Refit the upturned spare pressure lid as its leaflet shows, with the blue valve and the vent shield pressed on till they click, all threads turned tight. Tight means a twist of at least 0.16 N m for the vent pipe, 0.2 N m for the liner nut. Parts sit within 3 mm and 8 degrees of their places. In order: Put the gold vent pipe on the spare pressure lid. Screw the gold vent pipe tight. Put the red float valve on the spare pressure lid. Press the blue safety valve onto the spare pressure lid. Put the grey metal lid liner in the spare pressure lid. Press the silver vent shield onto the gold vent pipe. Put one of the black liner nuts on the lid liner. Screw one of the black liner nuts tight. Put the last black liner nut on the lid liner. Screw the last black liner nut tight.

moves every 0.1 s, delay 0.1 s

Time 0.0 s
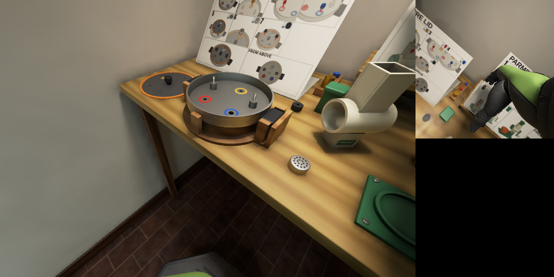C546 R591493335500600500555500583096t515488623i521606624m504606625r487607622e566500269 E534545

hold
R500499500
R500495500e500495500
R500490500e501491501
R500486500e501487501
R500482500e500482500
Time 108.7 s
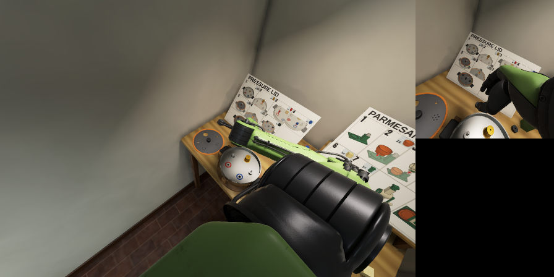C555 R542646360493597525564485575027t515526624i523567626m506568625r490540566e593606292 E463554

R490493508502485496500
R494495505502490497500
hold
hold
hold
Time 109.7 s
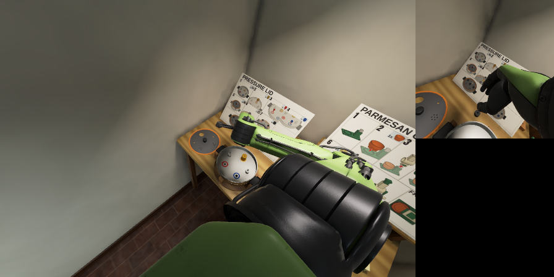C555 R538643363494596526547480586027t515526624i523567626m506568625r490540566e595603295 E463554

B493500438
R501500499 B492500431
B491501425
B491501422
B491501424
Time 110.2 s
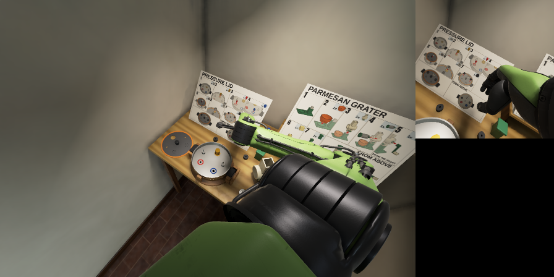C555 R538643363494596526547480586027t515526624i523567626m506568625r490540566e594602297 E463554

B491500427
B492500433
B493500441
B494500451
B496500464
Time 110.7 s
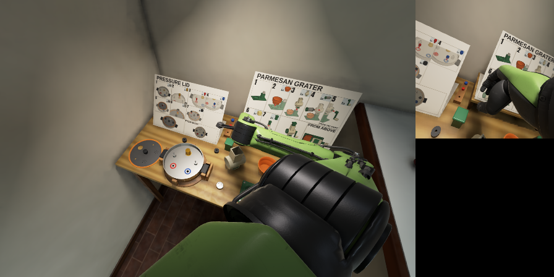C555 R538643363493596526547480586027t515526624i523567626m506568625r490540566e594602296 E463554

R499499500 B498500478
R498499501
R497500501
hold
hold
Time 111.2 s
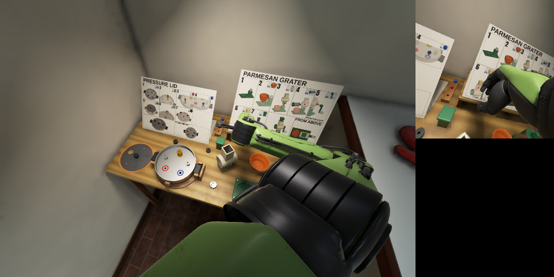C555 R538643363493596526547480586027t515526624i523567626m506568625r490540566e596602294 E463554

hold
R492487517503494497500
R484475534506488494500
R480469543508486493500
R481470543508486493500
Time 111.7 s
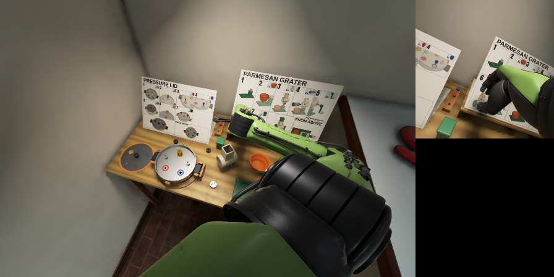C555 R533636373495595531536473589027t515526624i523567626m506568625r490540566e593604298 E463554

R483471544507487492500
R484474546507488491500
R486481549505489490500
R488490551502489487500
R493506549497492486500
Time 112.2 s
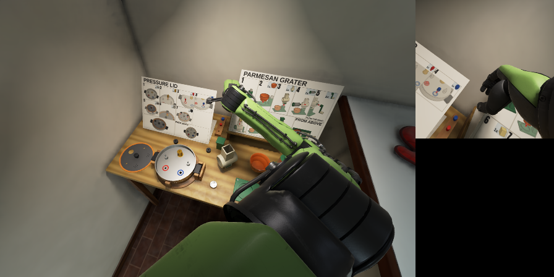C555 R525624395501592540512460591027t515526624i523567626m506568625r490540566e578609308 E463554

R498521544493495487500
R504534533490498492500
R508542523489502496500
R510544513489505499500
R509541506491506501500
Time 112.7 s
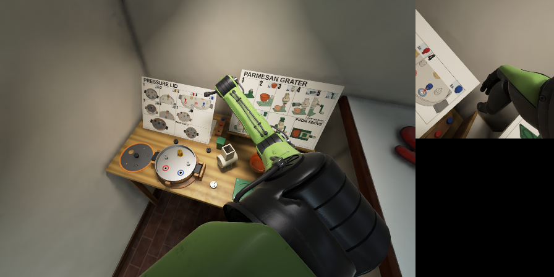C555 R525639415516595525500475597027t515526624i523567626m506568625r490540566e558613316 E463554

R506535501493505501500
R503529499494503501500
R501526497494502501500
R500525496494502501500
R499524495495502501500
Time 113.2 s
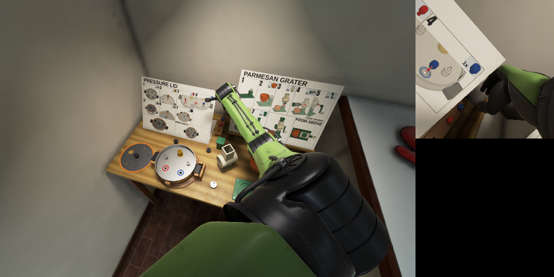C555 R527656415515598511507488599027t515526624i523567626m506568625r490540566e551614318 E463554

R499523495496501501500
R498522494497500500500
R498521493498499500500
R498521492498499501500
R497520492498499501500
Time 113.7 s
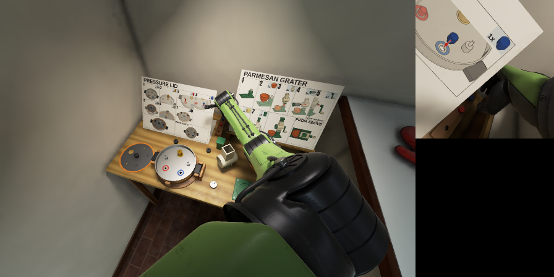C555 R526668412514599505507494600027t515526624i523567626m506568625r490540566e547615317 E463554

R497520492
R497519492499498501500
R499512495
hold
R500500500
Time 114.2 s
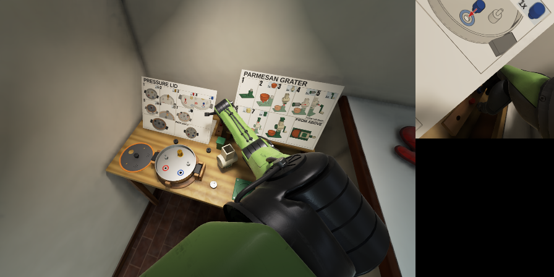C555 R525676408513599503505496600027t515526624i523567626m506568625r490540566e546618314 E463554

hold
R499501499499501500500
R497505499499504503500
R495511499499508507500
R496515500499509508500
R499516500499508507500
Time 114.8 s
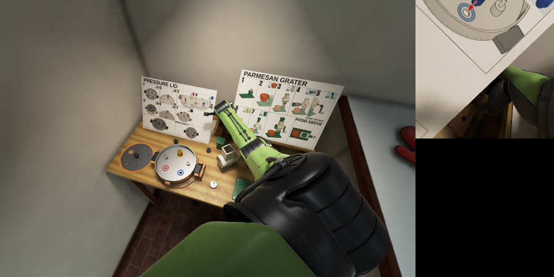C555 R524680408507600501513498599027t515526624i523567626m506568625r490540566e545618315 E463554

R501514500500506505500
R501510500500504503500
R500505500500502502500
hold
hold
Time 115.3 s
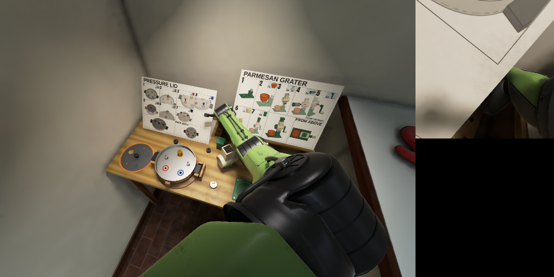C555 R523685408500600500521500598027t515526624i523567626m506568625r490540566e542617316 E463554

hold
Rt500505500i500493500m500495500
hold
Rt500505500i500493499m500495500
Rt500504500i500493499m500495500
Rt500504500i500494500m500495500
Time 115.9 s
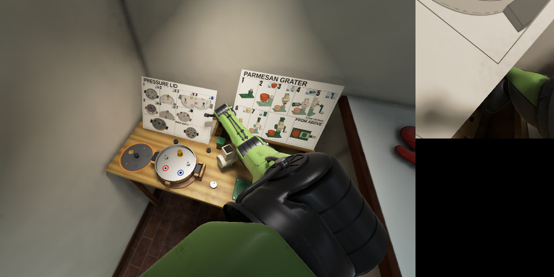C555 R524685408500600500521500598015t515531624i524560625m506562626r490540566e542617316 E463554

Rt500504500m500495500
Rt500499500i500500499m500495500
Rt500499500m500494500
Rt500505499i500496499m500499499r500500499
Rt501512497i499494499m500499498r500500497
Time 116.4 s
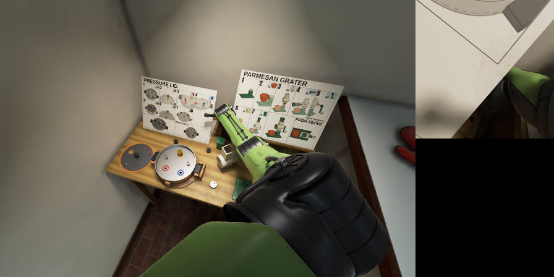C555 R524685408500600500521500598010t515531625i524556625m506555626r490540566e542617316 E463554

Rt500508498i499496500m500500499
Rm500498498r500500497
Rm500497498r500500497
Ri499496498r500500497
Rm500497499r500501498
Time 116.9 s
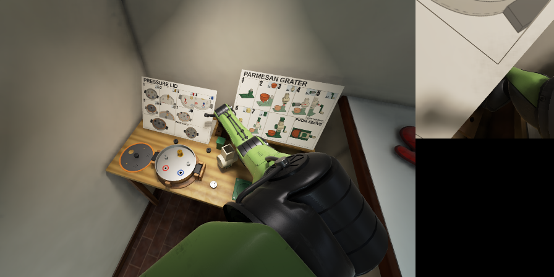C555 R524685408500600500521500598007t515534624i524555626m506557625r490540561e542617316 E463554

R500498500
R500495500500501500500t501506498r500501498
R501491500
R501487500500502499500
R500483500500502499500
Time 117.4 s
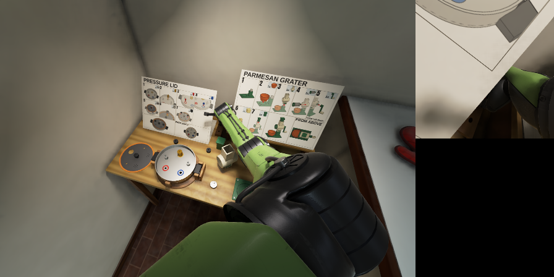C555 R524683408500600500522500597007t515534624i524555625m506557625r490541559e543617316 E463554

R500480500500503500500
R498480496501501499500
R496482491502497498500
R495483485503495498500
R494483482504494498500
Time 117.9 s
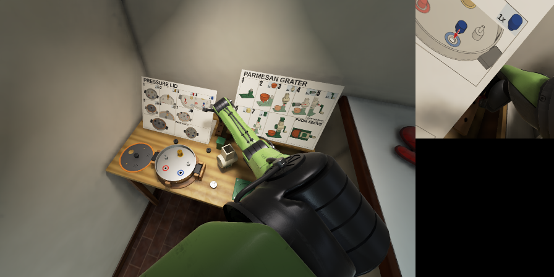C555 R523673405502600502522497597007t515534624i524555625m506557625r490541558e547618313 E463554

R494483480504493498500t501507499i499496499
R495484479504493498500i499495499r500501500
R496484479504493498500t501508498m500496499r500501499
R496485479505493499500t501509497i499494498r500501498
R496484477506493500500m500496498
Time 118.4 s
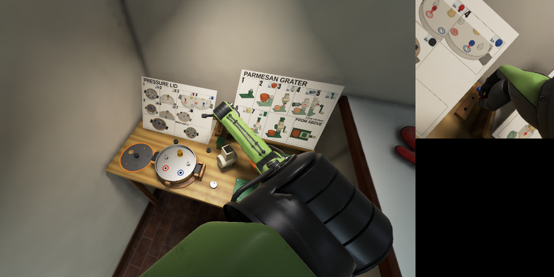C555 R521664395505599511510488599007t515534625i524555626m506557626r490542558e557622305 E463554

R496483473506492500500
R496481467507489500500
R495478461508486500500
R494479458508484501500
R491483459507482501500
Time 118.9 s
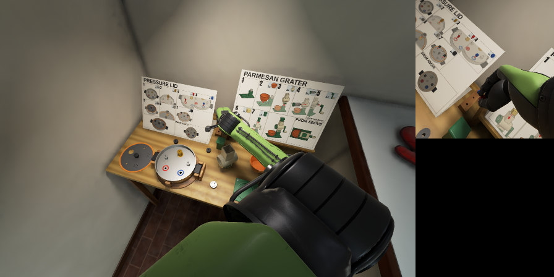C555 R519653379501597525490475596006t515534624i524554626m506557625r490543556e574621294 E463554

R488491461505481501500
R484500462503481500500
R487505470502485500500
R493504484
R499502495500498500500
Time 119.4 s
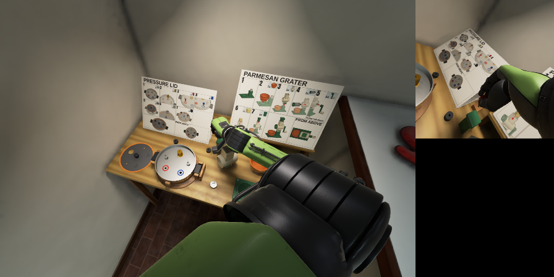C555 R513650362492594532463468587006t515534624i524554626m506557625r490543556e589614285 E463554

hold
hold
Rt502508498m500497499
R499500500
R499500500 B500500508
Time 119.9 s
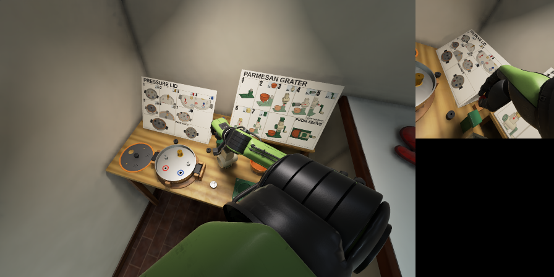C555 R513650361492595532462468587007t515534624i524554626m506557625r490543556e589614285 E463554

Rt502507498 B500500522
R499500500t501506498i499496498m500498499 B500500539
Rr500500501 B500500553
R498500500 B500500563
R498500500t501506499i499496499 B500500570
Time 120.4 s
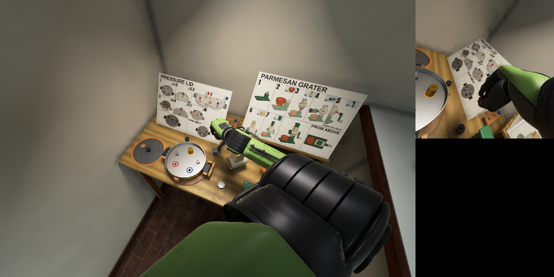C555 R513650361492595531462468587007t515534624i524554625m506557625r490543557e590615282 E463554

B500500573
B500500572
B500500566
B500500556
B500500543
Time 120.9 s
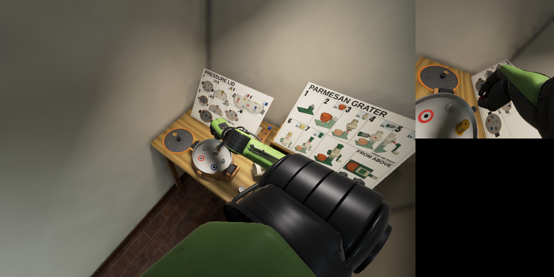C555 R513651361492595531462468587007t515534625i524554626m506557625r490543557e590615282 E463554

B500500529
R501499499 B500500514
R502500500
R502500500
Rr500499501
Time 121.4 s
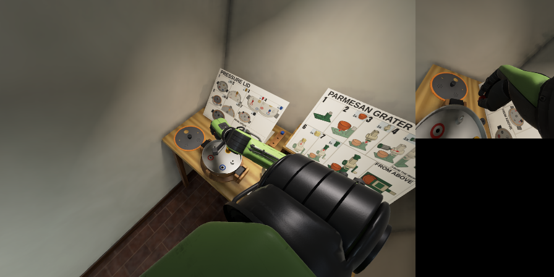C555 R513651361492595531463468587007t515534625i524554626m506557625r490543557e589615284 E463554

hold
hold
R494514488495502501500
R489528477491505501500
R488530476488508500500
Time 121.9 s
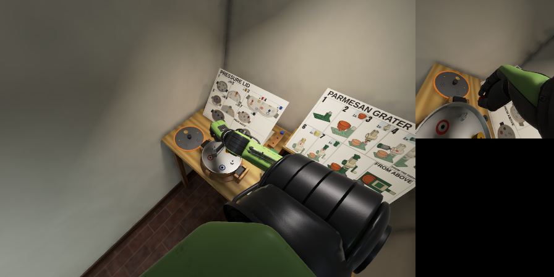C555 R512655358492596527465472589007t515534625i524554626m506557625r490542558e587616282 E463554

R490525481487509499500
R492522487487510498500
R494520492487510498500
R496524495490507498500
R498526496493503498500
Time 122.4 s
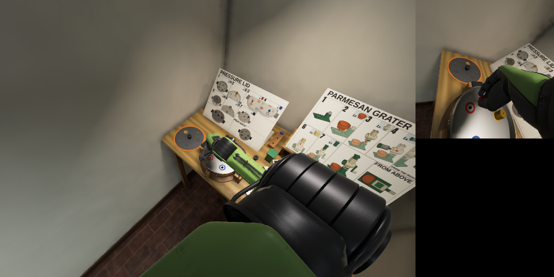C555 R508667349497600506480494598007t515534625i524554626m506557625r490542558e571629274 E463554

R499518498
R499506499499500500500
hold
hold
R500503500
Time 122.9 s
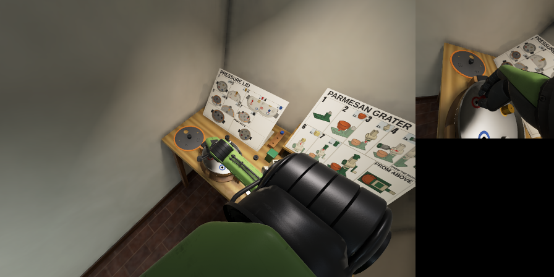C555 R507673349498600501481498598007t515534625i524554626m506557625r490542558e567631272 E463554

R500505500
R499505500500499500500
R499504500
R500504500
R500504500
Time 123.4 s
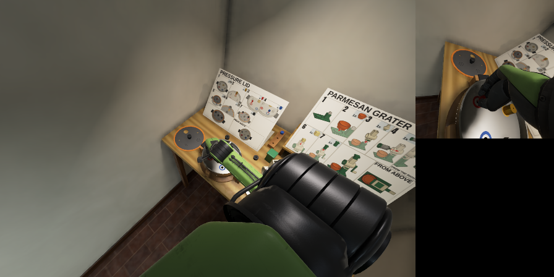C555 R507676349498600501480498598007t515534625i524554626m506557625r490542558e566631272 E463554

R500503500
R500502500
hold
hold
hold
R500504500501499500500
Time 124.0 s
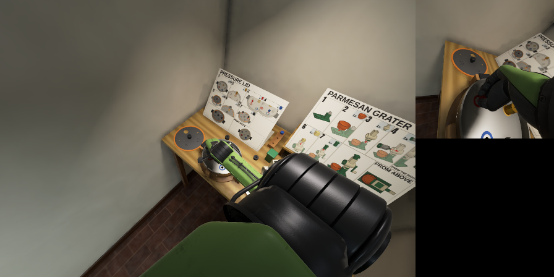C555 R507677349498600501480498598007t515534625i524554626m506557625r490542558e566631272 E463554

R500507500
R500507500500499500500
R500505500
R499503500
hold
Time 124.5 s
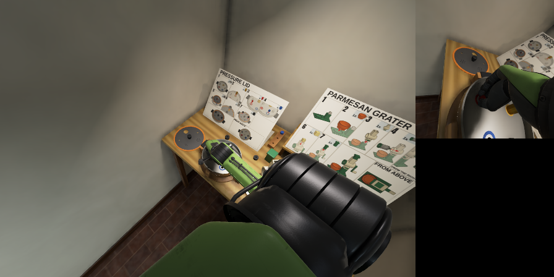C555 R507680349498600501478498598007t515534625i524554626m506557625r490542558e566632271 E463554

hold
hold
Rt501503499i499498499m500499500
Rt499500500i500499500m500499500
Rt500498500i500502500m500502500
Rt500497500i500503500m500503500
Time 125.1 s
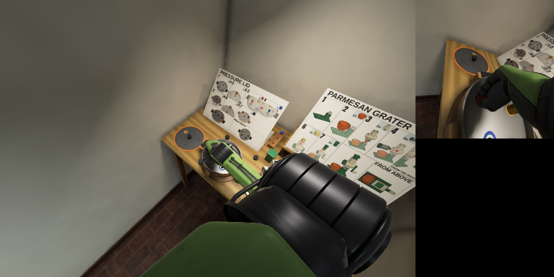C555 R507680349498600501478498598008t515533625i524555626m506557626r490542558e566632271 E463554

Rt500496500i500504500m500504500
Rt500493500i500511500m500508500r500499502
Ri500512500m500509500r500499505
Rr500499505
Ri500503500r500499504
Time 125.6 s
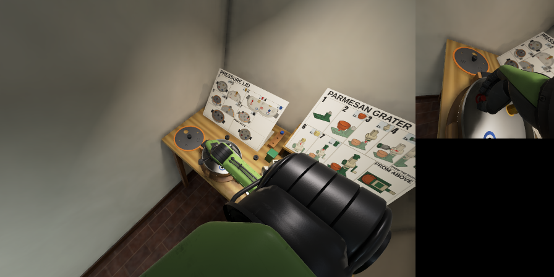C555 R507680349498600501478498598025t515526625i524566626m506566626r490541561e566632271 E463554

Rr500500503
Rr500500502
hold
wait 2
R500494500t500499500i499502500m500501500
R500487500500501500500
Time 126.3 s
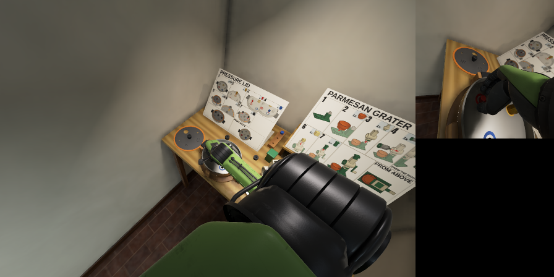C555 R507680349498600501478498598030t515524625i524569626m506569626r490540566e566632271 E463554

R500481500500502500500i500501500
R500477500501502500500
R500478500505498501500
R500481501509493502500
R501483501510490502500
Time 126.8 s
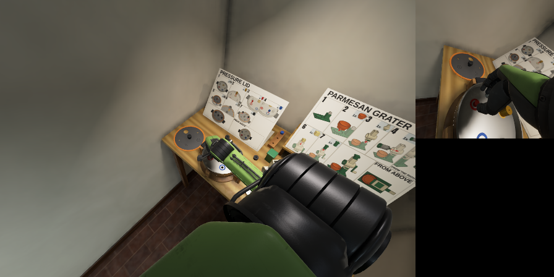C555 R507670349497600505479495598032t515524625i524570626m506570626r490540566e569630273 E463554

R501482502511489501500
R500480503511489501500
R500478504510490501500
R500472505510491500500
R500469506510491500500
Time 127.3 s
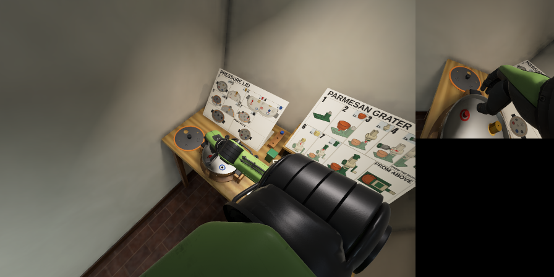C555 R507660351492597523462476589032t515524625i524570626m506570626r490540566e580624274 E463554

R499479504506494500500
R500492501502498500500
hold
hold
hold
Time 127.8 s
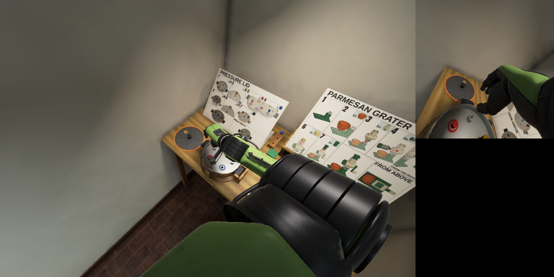C555 R507651353490595531455468583032t515524625i524570626m506570626r490540566e586619278 E463554

B502500494
B505500483
B509500470
R500501501 B512500458
B515499447
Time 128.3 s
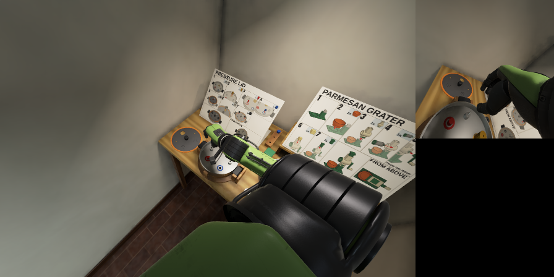C555 R507651353490595531455468583032t515524625i524570626m506570626r490540566e586619278 E463554

B518499438
R501500500 B520499431
B522499426
B522498422
B523498420
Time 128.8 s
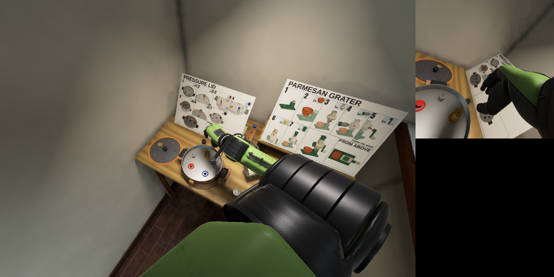C555 R508651353490595531455468583032t515524625i524570626m506570626r490540566e586619278 E463554

R501499500 B523498422
B522498426
B520498430
R499500500 B518499437
B516499446
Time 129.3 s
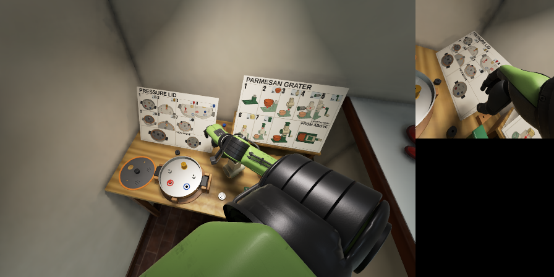C555 R508651353490595531455468583032t515524625i524570626m506570626r490540566e587619278 E463554

B513499456
B510499466
R499500500 B506499479
hold
R499499499
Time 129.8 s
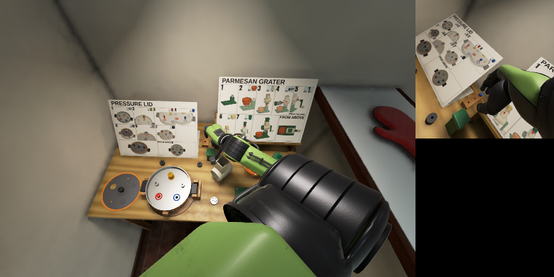C555 R508651353490595531455468583032t515524625i524570626m506570626r490540566e586619278 E463554

hold
hold
hold
R494494518500505497500
R489490535499510495500
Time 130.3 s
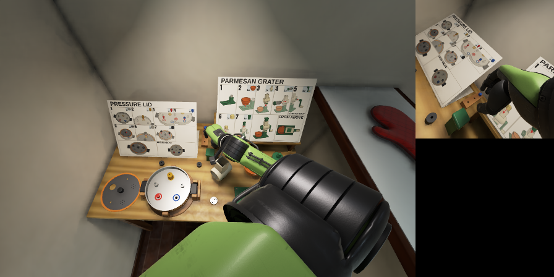C555 R507651353490595531455468583032t515524625i524570626m506570626r490540566e586619278 E463554

R488499543497511494500
R492511542495509495500
R496516536494508496500
R499515529495506497500
R500512524496505497500
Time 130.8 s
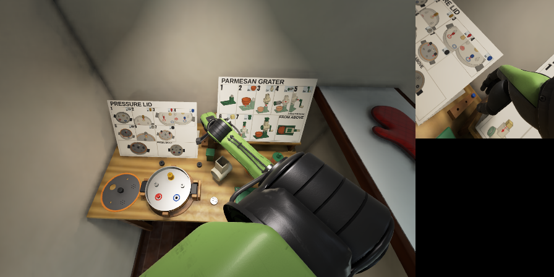C555 R503653372503597525467477592032t515524625i524570626m506570626r490540566e564628288 E463554

R499511521496504497500
R499511519496503497500
R500511518496503498500
R500510517496503498500
R499509516496502498500
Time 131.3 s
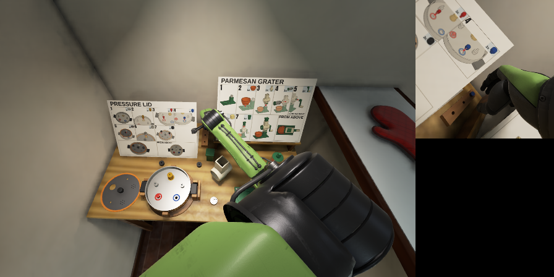C555 R503660383510598517473486595032t515524625i524570626m506570626r490540566e553628296 E463554

R498509515496502498500
R498509515496502498500
R499510515497501498500
R500511516497501498500
R500511515497501498500
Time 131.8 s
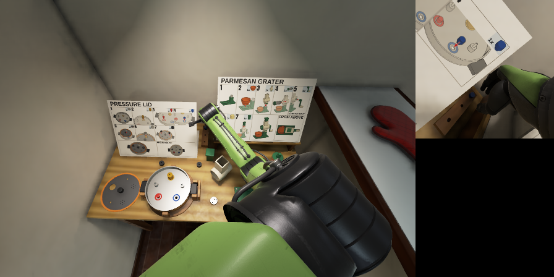C555 R502665391514599509476495597032t515524625i524570626m506570626r490540566e544626303 E463554

R500510515498500499500
R500512514498500499500
R500513514499499499500
R500516513503497501500
R500518510506496502500
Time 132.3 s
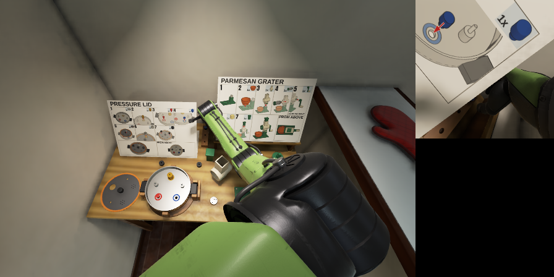C555 R502672399517599505476500597032t515524625i524570626m506570626r490540566e538622309 E463554

R500512505505497502500
hold
R500500500
hold
R500501500500501500500
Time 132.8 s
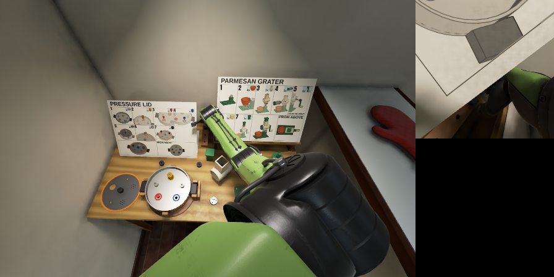C555 R501677402514598511472493596032t515524625i524570626m506570626r490540566e537623309 E463554

R499506499500503504500
R497511499500506507500
R498516498499508508500
R499516500499507508500
R500514500500506506500
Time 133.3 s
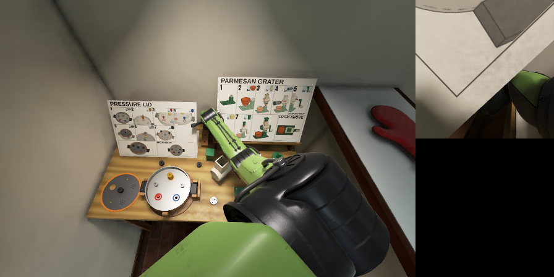C555 R500682401505599509481492598032t515524625i524570626m506570626r490540566e537623309 E463554

R501509500500504504500
R502505500500502502500
R501502500
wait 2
Rt500506500i500494500m500494500
hold
